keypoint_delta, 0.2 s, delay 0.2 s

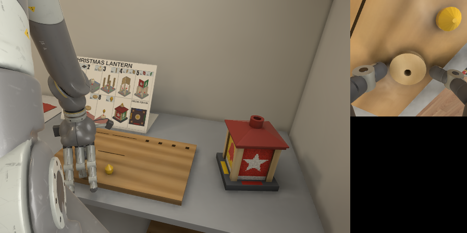R -270 500 593, 0 100 2, 29 2 -96, 62, tips 0 -44 169, 30 125 157, 0 41 170, -30 125 157. Camera 537, 2 46 89, 100 -5 0

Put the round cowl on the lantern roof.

R500507500503499490497499510t500505492i500500500m500494491r500500501
